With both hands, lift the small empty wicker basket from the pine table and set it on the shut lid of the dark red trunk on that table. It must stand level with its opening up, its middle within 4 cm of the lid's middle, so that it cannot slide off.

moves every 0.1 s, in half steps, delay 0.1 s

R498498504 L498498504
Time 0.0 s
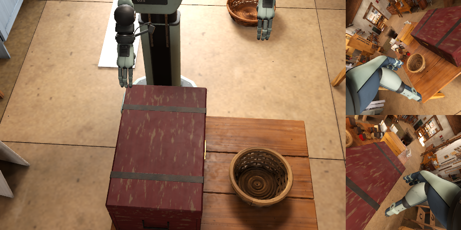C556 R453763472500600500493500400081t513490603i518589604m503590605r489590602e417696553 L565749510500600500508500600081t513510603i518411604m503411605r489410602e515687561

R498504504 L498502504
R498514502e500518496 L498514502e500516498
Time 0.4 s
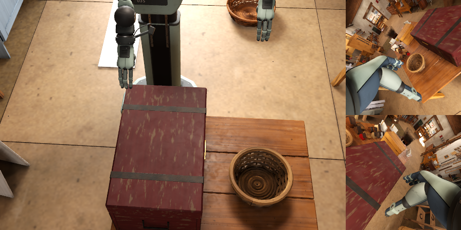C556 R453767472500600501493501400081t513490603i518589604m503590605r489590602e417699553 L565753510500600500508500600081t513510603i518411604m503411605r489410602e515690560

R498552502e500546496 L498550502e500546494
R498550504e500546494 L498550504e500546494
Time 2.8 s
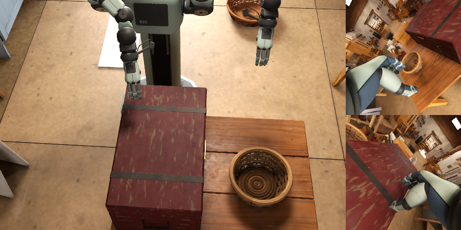C556 R457794480511599487512486402059t513505605i518575606m503577605r490574602e405723559 L570782503498600494515507599059t513495605i518425606m503423605r490426602e525718558

R525506550479474485500t500503500i500496500m500495500r500497500 L516516471490510503500t500497500i500504500m500505500r500503500
R529506552479474487500t500503500i500498500m500499500 L516516469488510503500t500495500i500503500m500502500e548510497
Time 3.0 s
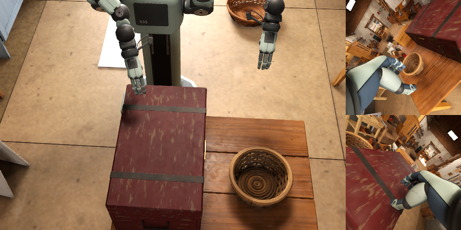C556 R460794485518597481520477405052t513508605i518573605m503573605r490573602e400722561 L571784500496599490519510598052t513492605i518427605m503427605r490427602e530719557

R531508552479474487500t501514499i500492500m500497500 L516516469490510501500t501485499i500508500m500504500e548508503
R535510552479472487500t500499500i500499500 L514516469490510499500t500501500i500501500m500502500
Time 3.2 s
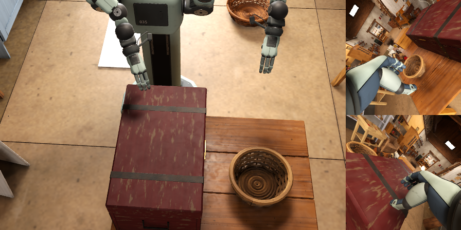C556 R464795490524594475528469409047t513512605i518570606m503573605r490571602e396723561 L573786496495599487522514597045t513487605i518431606m503428605r490429602e535720557

R537512552479474487500t500496500 L512518467490510499500
R539514552479474487500 L510520465488510499500
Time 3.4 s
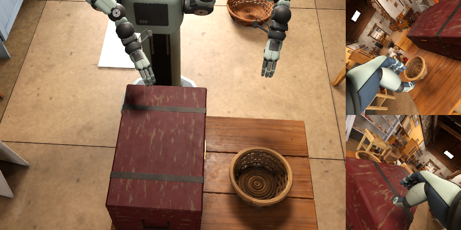C556 R469796496531590470535460415046t513511605i518569606m503571605r490571602e394724561 L575788492494599484526517595046t513488605i518431606m504429605r490429602e539722556

R543520555479474489500 L510520465488512499500
R549522555477476489500 L508524464488512499500
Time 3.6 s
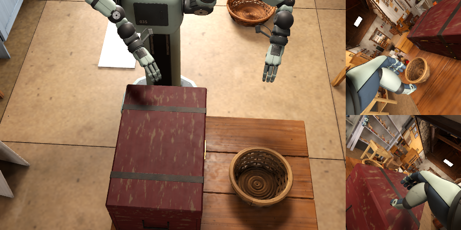C556 R474798501538586467541452422049t513509605i518571606m503571605r490571602e393726558 L576790488494598480530521593049t513491605i518430606m504429605r490429602e543725554

R557526557477476489500 L506528462488512497500
R567530560477476489500 L506532460488512495500
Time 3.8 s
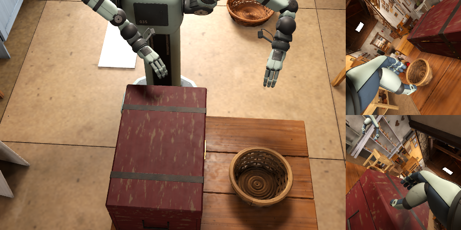C556 R480801507545581463545444431050t513509605i518571606m503571605r490571602e395729553 L577793483493597476534525591050t513492605i518430606m504429605r490429602e547728552

R571536556476476491500 L504536456486512493500
R575542550478480493500 L503540454486512491500
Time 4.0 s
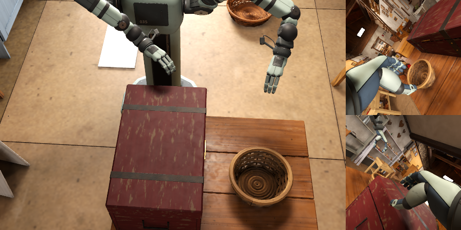C556 R488804513551576460549436440050t513508605i518571606m503571605r490571602e398735545 L578797478494596472539528588050t513492605i518430606m504429605r490429602e550731549

R580546545480484495500 L501546454489512487500
R584548537482486499500e586588435 L501550456491512485500
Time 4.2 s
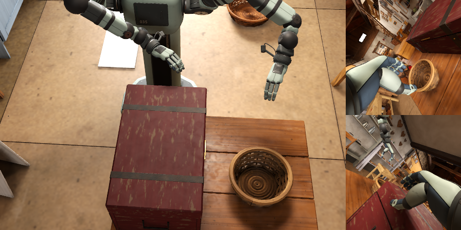C556 R497809517555573458551432448050t513508605i518571606m503571605r490571602e405745536 L578802473497595468544530584050t513492605i518430606m504429605r490429602e552736546

R585552525486490503500e597574457 L500554458491512483500
R585556515490494507500e588566473 L502558458491510483500
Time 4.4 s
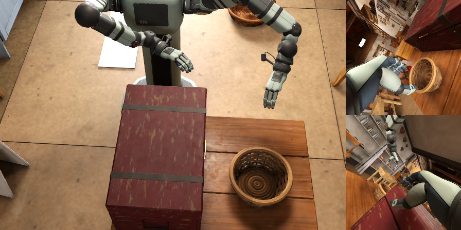C556 R506815520555571456553430453050t513508605i518571606m503571605r490571602e415753531 L578808468501594465550530581050t513492605i518430606m504429605r490429602e554740542

R584558503493500510500e565578476 L504564456493510480500
R579560488499504512500e542600474 L508570456495510478500
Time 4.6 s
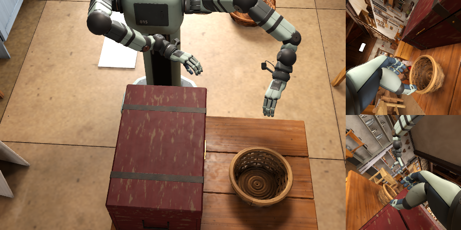C556 R516821520553572455556430455050t513508605i518571606m503571605r490571602e422761528 L579815463506592462555528579050t513492605i518430606m504429605r490429602e554746538

R574562472503508516500 L512576457497508476500e501570454
R569562458507512518500 L516580457499508476500e501580456
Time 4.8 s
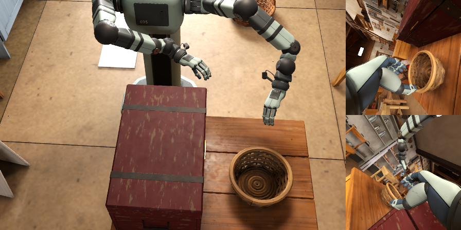C556 R524828517547575454559434453050t513508605i518571606m503571605r490571602e426773526 L581824457513591461560524576050t513492605i518430606m504429605r490429602e555753533

R559558451509516521500 L518578459501508476500e506580466
R547550451509516521500 L522570465501506478500
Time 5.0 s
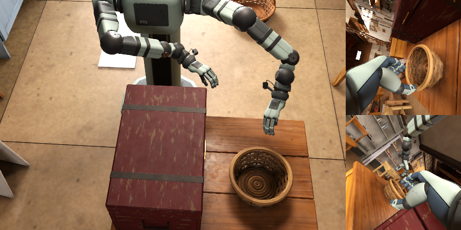C556 R530835511539580454560440447050t513508605i518571606m503571605r490571602e431784526 L583833452519590461564518575050t513492605i518430606m504429605r490429602e555761529

R535538456509514517500 L518556473501504482500
R520524469505510512500 L511536485501502488500
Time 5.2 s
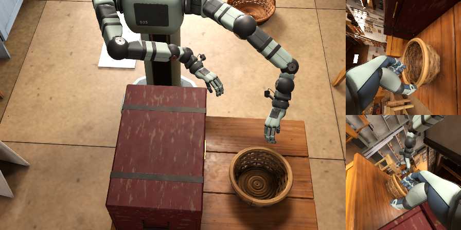C556 R534840506531584456561447442050t513508605i518571606m503571605r490571602e435790527 L586839449525589461566513573050t513492605i518430606m504429605r490429602e556768528

R509514482504506506500 L504518492500500492500
R502504494 L500506498500500496500
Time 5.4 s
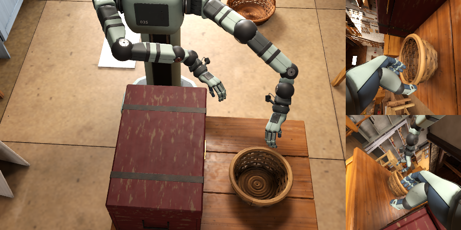C556 R536842504527586456561449439050t513508605i518571606m503571605r490571602e437792528 L587842448527588462567511573050t513492605i518430606m504429605r490429602e556770527

hold
hold
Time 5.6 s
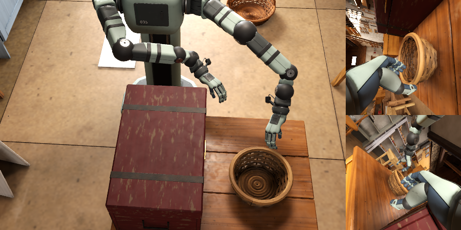C556 R536842503527586456561449439050t513508605i518571606m503571605r490571602e437792528 L587842447528588462567511573050t513492605i518430606m504429605r490429602e556771527

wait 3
R496496504 L496496506
L496494506
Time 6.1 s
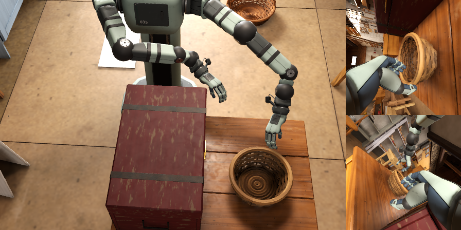C556 R536842504527586456561449439050t513508605i518571606m503571605r490571602e437792528 L587842447528588462567511573050t513492605i518430606m504429605r490429602e556770527

hold
hold
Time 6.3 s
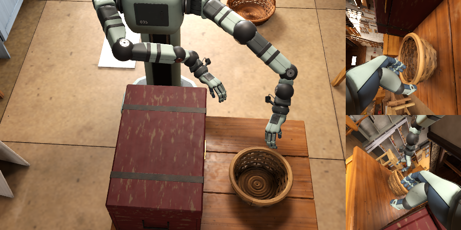C556 R535842504527586456561449439050t513508605i518571606m503571605r490571602e437792528 L587842448528588462567511573050t513492605i518430606m504429605r490429602e556770527

L496500504
L492510502
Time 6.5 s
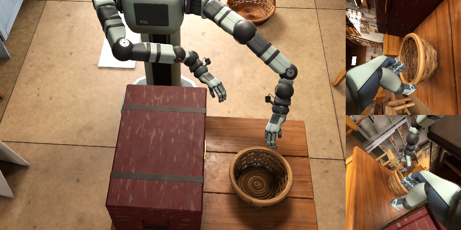C556 R535842504527586456561449439050t513508605i518571606m503571605r490571602e437792528 L587842448528588462567511573050t513492605i518430606m504429605r490429602e556770527

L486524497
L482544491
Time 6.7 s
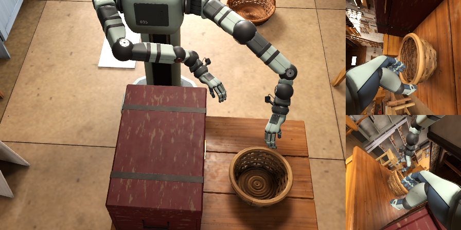C556 R535842504527586456561449439050t513508605i518571606m503571605r490571602e437792528 L586843448528588462567511573050t513492605i518430606m504429605r490429602e555772526

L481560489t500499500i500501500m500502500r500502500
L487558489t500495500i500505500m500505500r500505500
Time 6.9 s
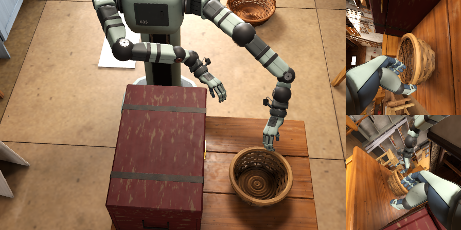C556 R535842504527586456561449439050t513508605i518571606m503571605r490571602e437792528 L584849446528588462567511573050t513492605i518430606m504429605r490429602e555777525

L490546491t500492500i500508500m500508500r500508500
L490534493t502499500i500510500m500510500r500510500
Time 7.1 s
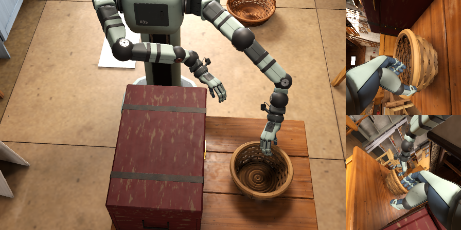C556 R535842504527586456561449439050t513508605i518571606m503571605r490571602e437792528 L583855445528588462567511574048t512493604i518432606m504432605r490432602e555781525

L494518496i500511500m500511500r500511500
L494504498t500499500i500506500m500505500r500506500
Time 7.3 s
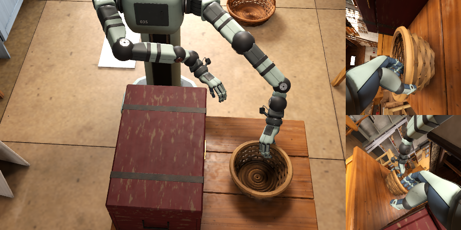C556 R535842504527586456561449439050t513508605i518571606m503571605r490571602e437792528 L583859444528588462567511573042t513493605i518439606m504439605r490438602e556784525

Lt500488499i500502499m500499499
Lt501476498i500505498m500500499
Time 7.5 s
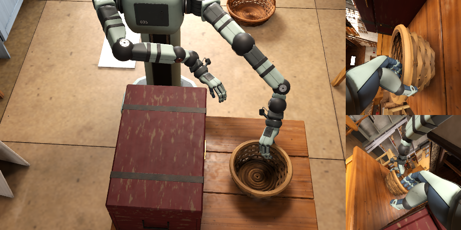C556 R535842504527586456561449439050t513508605i518571606m503571605r490571602e437792528 L583859444528588462567511573040t513496604i518443606m504443605r490443602e556784525

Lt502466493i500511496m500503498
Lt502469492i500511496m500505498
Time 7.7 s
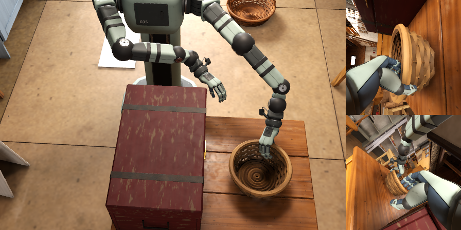C556 R535842504527586456561449439050t513508605i518571606m503571605r490571602e437792528 L583859444528588462567511574029t513485604i518446604m504442605r490443602e556784525

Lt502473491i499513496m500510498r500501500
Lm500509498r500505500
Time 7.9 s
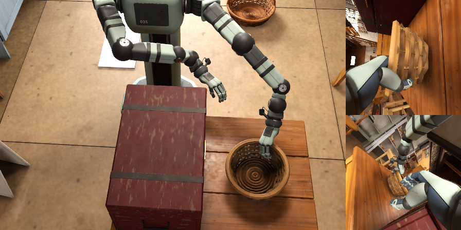C556 R535842504527586456561449439050t513508605i518571606m503571605r490571602e437792528 L583859444528588462567511574008t515469601i518453602m504445603r490443602e556784525

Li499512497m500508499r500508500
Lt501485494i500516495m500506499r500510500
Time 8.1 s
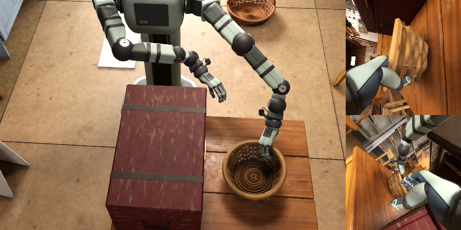C556 R535842503527586456561449439050t513508605i518571606m503571605r490571602e437792528 L582859443527588462567511573003t514467601i517452603m504451602r490445602e556784525

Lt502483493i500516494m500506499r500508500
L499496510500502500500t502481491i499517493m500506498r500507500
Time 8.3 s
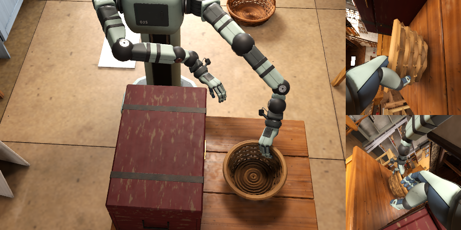C556 R535842503527586456561449439050t513508605i518571606m503571605r490571602e437792528 L582859444527588462567511573003t514468602i518453604m503453603r490451602e556784525

L499496518500506500500t502479490i498517493m500506499r500505500
L500496532500514500500t502478490r501505498
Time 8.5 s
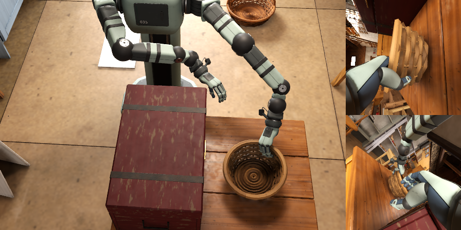C556 R535842504527586456561449439050t513508605i518571606m503571605r490571602e437792528 L583859444527588461568511573002t515469602i519454604m503454603r489454603e556784525

L499496548500522500500t501477489i497518492m501506499r501505498
L500496562500528498500t501476488i498519491m501506498
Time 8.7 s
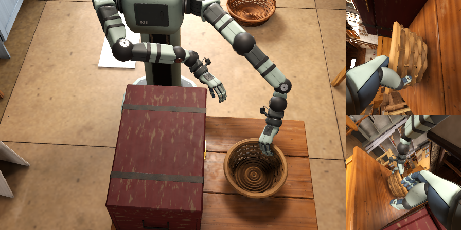C556 R535842504527586456561449439050t513508605i518571606m503571605r490571602e437792528 L583859448524588460572511568002t516469602i518454605m503455604r490457602e558784527

L500496570500532500500i498520490r500501499
L498496572500534500500
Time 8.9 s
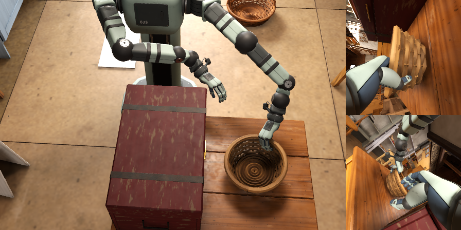C556 R535842504527586456561449439050t513508605i518571606m503571605r490571602e437792528 L583859454521588457579511560001t516469603i517454605m504456604r490458602e561784529

L498496572500534500500
L496496570500534500500t500475488r500499501e538514530
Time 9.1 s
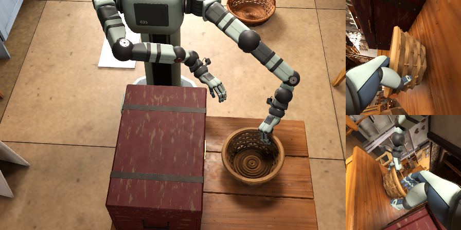C556 R535842504527586456561449439050t513508605i518571606m503571605r490571602e437792528 L583859462515588455586510550001t516469603i518454605m504456604r490458601e564785531

L496496570500536500500r500502499e544514537
L496496570500536500500e542514538
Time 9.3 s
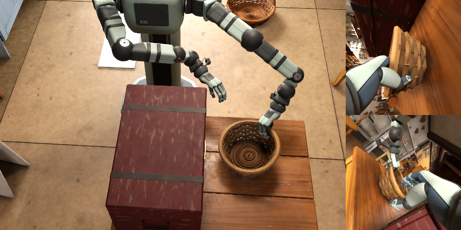C556 R535842504527586456561449439050t513508605i518571606m503571605r490571602e437792528 L583859469510588454592510539001t516469603i518454605m504456604r490457602e568785534

L496496570500534502500e540512542
L492494568500534502500e540506540
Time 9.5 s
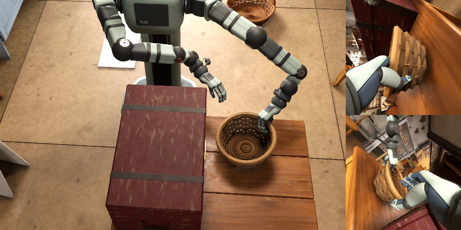C556 R535842504527586456561449439050t513508605i518571606m503571605r490571602e437792528 L583859474505588453595510529001t516469603i518454605m504456604r490458601e570786536

L492496566500536500500e534506542
L491496560500534500500e530504538
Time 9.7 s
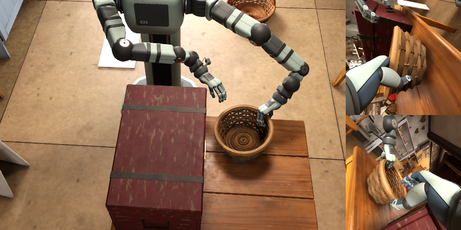C556 R535842504527586456561449439050t513508605i518571606m503571605r490571602e437792528 L583859483497588453598511514001t516469603i518454605m504456604r490458601e576786543

L491496556500528500500t499475488i498520490m500504498r500501500e522500527
L492496544500522500500e515502521
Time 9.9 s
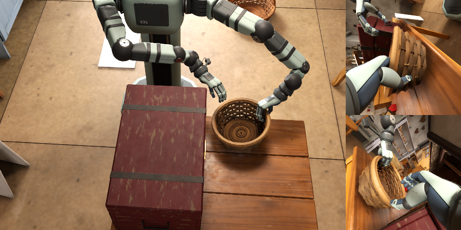C556 R535842504527586456561449439050t513508605i518571606m503571605r490571602e437793528 L582860488492588454599511502001t516469603i518454605m504456604r490458601e578785546

L492494528500514500500
L493498518500506500500
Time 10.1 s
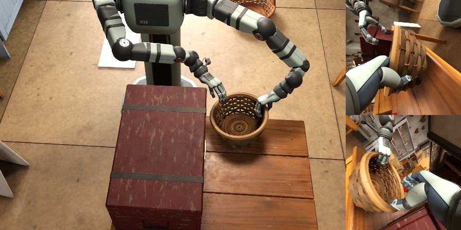C556 R535842504527586456561449439050t513508605i518571606m503571605r490571602e437792528 L582859492489588454599510495001t516469603i518454605m503456604r489458602e579785547

hold
L494496504t498475487i498521489
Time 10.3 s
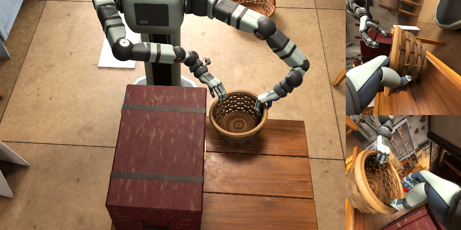C556 R535842504527586456561449439050t513508605i518571606m503571605r490571602e437792528 L582859493488588454599510494001t516469603i518454605m503456604r490458602e579785547

hold
hold
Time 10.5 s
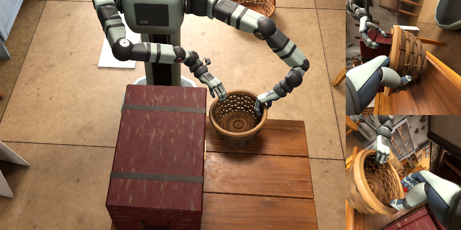C556 R535842504527586456561449439050t513508605i518571606m503571605r490571602e437792528 L582859493488588454599510494001t515469603i518454605m503456604r489458602e579785547

hold
hold
L494496506
